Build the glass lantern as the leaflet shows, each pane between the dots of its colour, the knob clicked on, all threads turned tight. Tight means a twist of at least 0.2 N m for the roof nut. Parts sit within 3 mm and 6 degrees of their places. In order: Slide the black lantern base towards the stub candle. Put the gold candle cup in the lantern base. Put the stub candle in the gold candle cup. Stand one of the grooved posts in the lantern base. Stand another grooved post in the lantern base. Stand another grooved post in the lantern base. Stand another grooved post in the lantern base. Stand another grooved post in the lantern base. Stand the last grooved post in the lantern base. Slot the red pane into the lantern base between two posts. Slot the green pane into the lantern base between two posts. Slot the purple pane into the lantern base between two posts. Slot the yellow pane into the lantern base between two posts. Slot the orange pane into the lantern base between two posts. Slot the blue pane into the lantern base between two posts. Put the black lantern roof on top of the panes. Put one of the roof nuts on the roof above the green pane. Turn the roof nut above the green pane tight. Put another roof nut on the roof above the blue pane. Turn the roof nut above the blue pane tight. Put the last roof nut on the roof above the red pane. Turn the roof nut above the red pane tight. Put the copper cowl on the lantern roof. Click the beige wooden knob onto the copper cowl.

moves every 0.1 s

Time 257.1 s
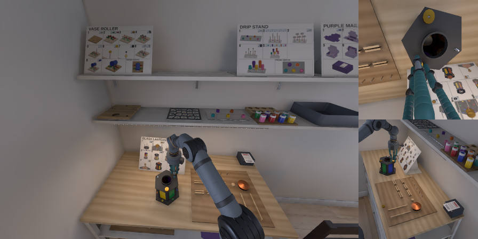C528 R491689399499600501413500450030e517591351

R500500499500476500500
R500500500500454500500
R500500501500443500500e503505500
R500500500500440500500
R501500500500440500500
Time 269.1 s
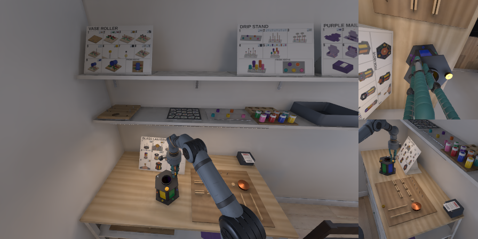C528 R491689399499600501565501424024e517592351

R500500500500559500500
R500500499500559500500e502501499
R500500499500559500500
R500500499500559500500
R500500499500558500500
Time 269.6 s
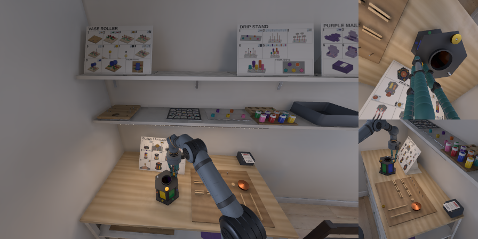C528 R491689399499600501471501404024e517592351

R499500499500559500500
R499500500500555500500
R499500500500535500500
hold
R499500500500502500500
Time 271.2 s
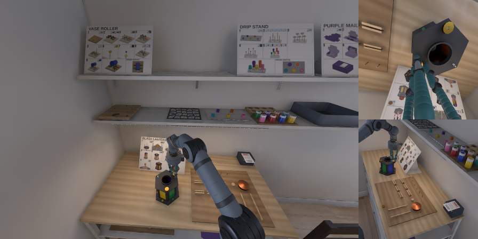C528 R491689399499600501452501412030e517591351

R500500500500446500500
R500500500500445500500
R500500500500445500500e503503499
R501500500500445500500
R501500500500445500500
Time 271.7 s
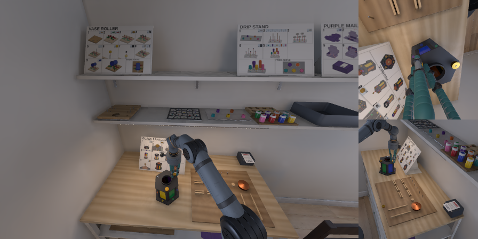C528 R491689399500600501551501414030e517592351

R500500500500446500500
R500500500500445500500
R500500500500445500500
R501500500500446500500
R500500500500446500500
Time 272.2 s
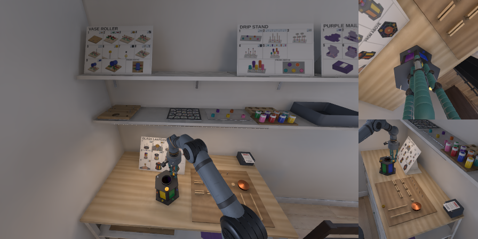C528 R491689399499600501600501499030e517592351

R500500500500445500500
R500500500500445500500
R500500500500445499500
R500500500500445499500e500504500
R500500500500445500500
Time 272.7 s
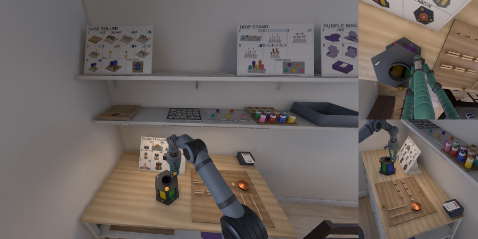C528 R491689399499600502559499580030e518592351

R501501500500446500500
R500500500500445500500
R500500500500445499500
R500500500500446499500
R500500500500449500484
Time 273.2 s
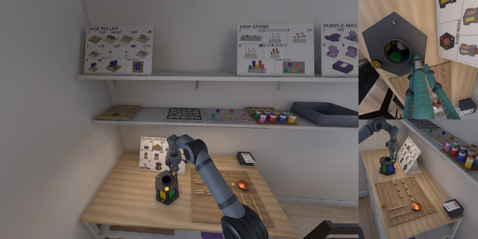C528 R491689399500600501452499588030e518592351

R500500500500468500500
hold
hold
hold
hold
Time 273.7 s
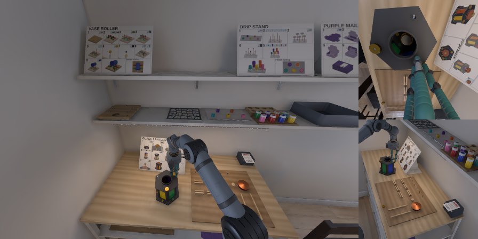C528 R491689399499600501429499571024e518592351

hold
hold
R500500499500523500500
R500500499500545500500
R500500499500554500500e501504500
R500500500500554500500
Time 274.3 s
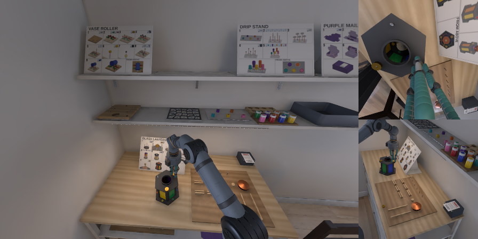C528 R491689399500600501476499597024e518593351

R500500500500554501500
R500500500500554501500
R500500500500555501500
R500500500500555501500
R500500500500555501500
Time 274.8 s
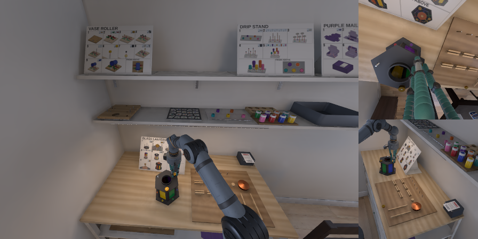C528 R491689398500600501563499578024e518592351

R500500500500554501500
R500500500500554500500
R500500500500554500500
R500500500500555500500
R500500500500555501500
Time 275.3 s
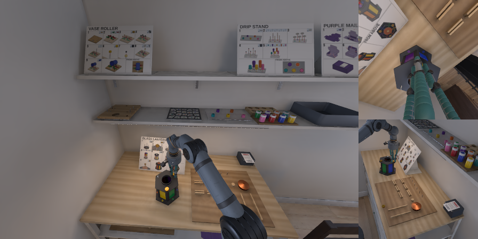C528 R491689398500600501597501476024e517592351

R500500500500554501500
R501500500500554500500e501502500
R501500500500555500500
R501500500500555500500
R501500500500555500500
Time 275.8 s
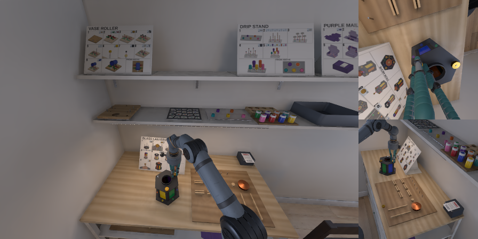C528 R491689398499600501540501408024e517592351

R501500500500555500500
R501500500500555500500
R501500500500551500500
R501500500500532500500
R501500500500513500500
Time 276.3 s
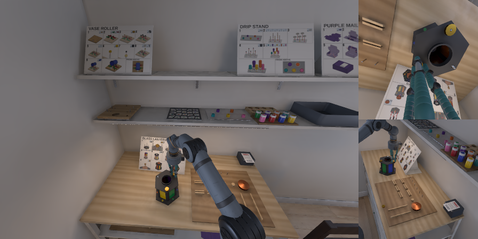C528 R491689399499600502447501415024e517591351

hold
hold
R501500500500506500500
R501500500500511500500
R501500500500509500500
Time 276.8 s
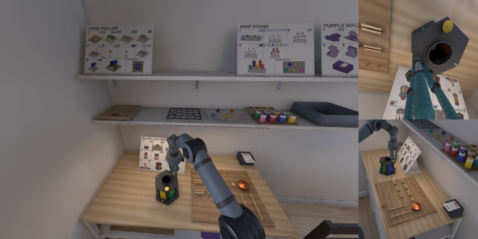C528 R491689399499600502439501421024e517591351

hold
hold
R500500499499501500510
R500500499499501500508
hold
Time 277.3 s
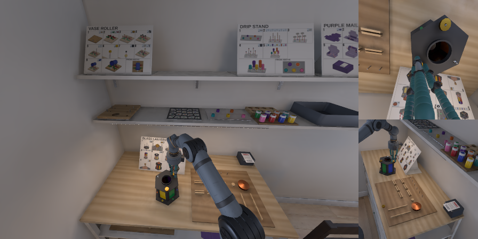C528 R491689398499600501436500423027e517591351

R501500500
hold
hold
hold
R501488499501499500508
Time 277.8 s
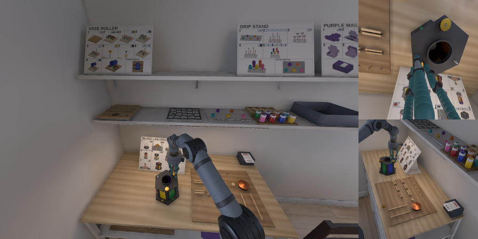C528 R491689399499600501435500424032e517591352

R506479496501497500500
R522483487500491500500
R539495478499485500500
R547504475499481500500e537483486
R548509474499480500500e536486486
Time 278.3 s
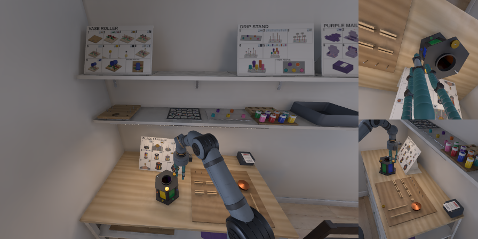C528 R505684391499600502453501412040e529580345

R546512474499481500500
R545513474499481500500
R546514474499480500500
R548514473499481500500
R547514473499481500500
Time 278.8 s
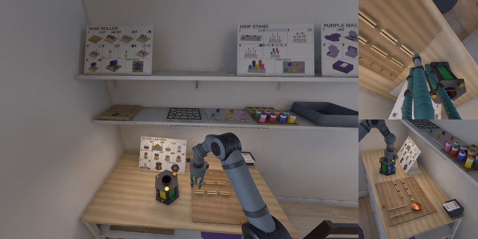C528 R528691378499600501484501401040e546575339

R545514474499481500500
R545515474499481500500
R546514475500481500500
R547514474500480500500
R546514474499480500500
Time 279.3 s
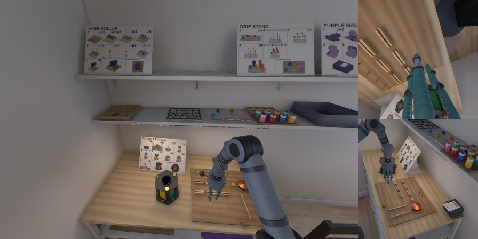C528 R556699362499600501525502403040e562574334

R546514474499481499500
R546515474500481499500
R546515473500481500500e536510488
R546514474499481500500e536510489
R543513476500482500500e534508492
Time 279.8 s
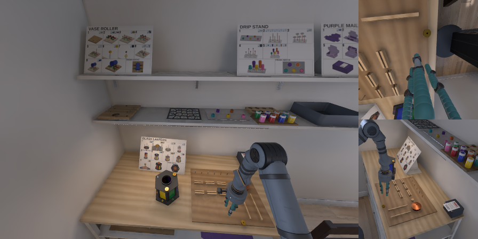C528 R581707349500600501558501418040e581578330

R538512478500483500500e532508489
R531510482500486500500
R526508485499489500500
R517505491500493500500
R510503495500496499500
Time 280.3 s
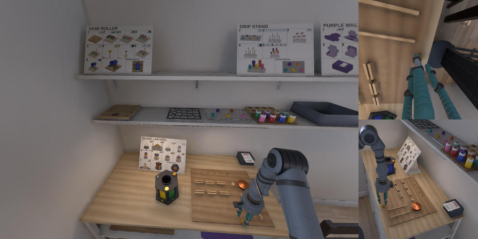C528 R597712339499600500575501434040e594582325

R504501498500498499500
hold
R500500500
hold
hold
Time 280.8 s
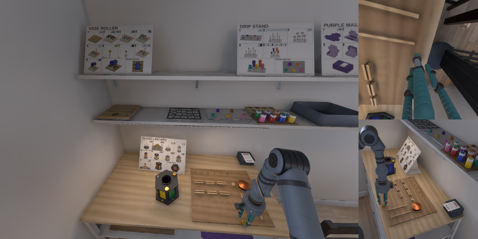C528 R598712339500600501576500435040e595582325

R500510499
R501519499
R501520499
R500515500500500500500
R500508500
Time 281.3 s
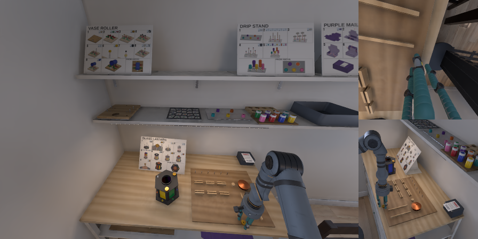C528 R598720338500600500576500435040e596589329

R500503500
R500500500
R500500500500500500474
hold
R500500500
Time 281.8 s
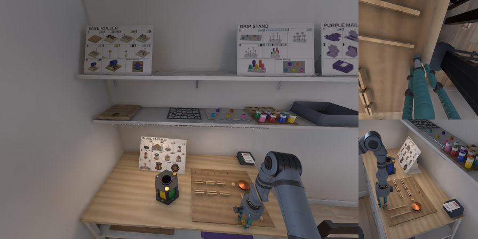C528 R598721338500600500576500435032e596589329

hold
hold
hold
hold
hold
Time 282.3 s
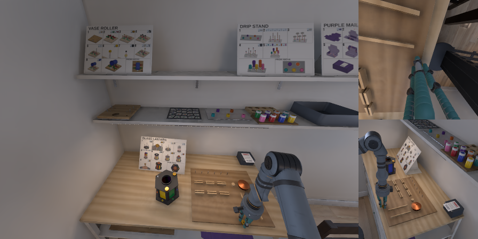C528 R598721338500600500576500435024e596589329

R496490501500497500500
R490480504500493500500e490484489
R476479510500482500500e477483492
R463483515500471500500
R455486519500466500500
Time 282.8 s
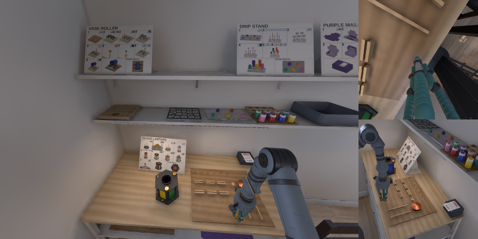C528 R586711344500600501593500464024e587582328

R453486520499465501500
R453485520499465501500
R454484519500465501500
R454485519501465501500
R453485519500465500500
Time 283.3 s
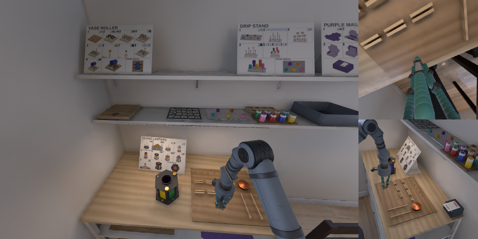C528 R561703354500600500596500529024e567577331

R453485520500464500500
R453485520500464500500
R454485520500465501500
R454485520500465501500
R454485519500465501500
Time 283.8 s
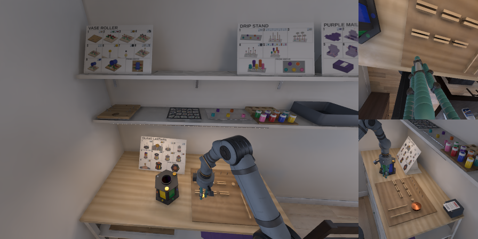C528 R535695364500600500556500583024e550574333

R453485519501464500500
R453485520501464500500
R453485520500464500500
R453485520500465501500
R453487520501465501500
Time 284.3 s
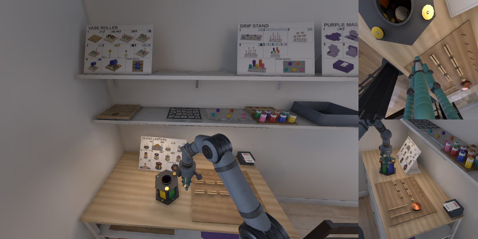C528 R512687374500600500499500600024e535575336

R453487520501464500500
R452488519501464500500
R452489519501465500500
R453489520501464501500
R453489520501464501500
